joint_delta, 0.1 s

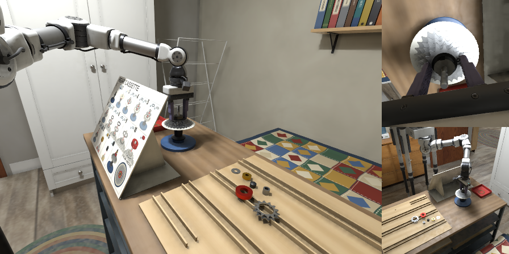R joints -57 102 100 102 79 78 -131, 745 61 128, 0 -1 -100, -100 4 0, 52. Torso joints 686. Base. Camera 345 -548 377, 56 74 -38, 80 -60 3

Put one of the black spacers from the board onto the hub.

R500504495499495504501500 B500500500
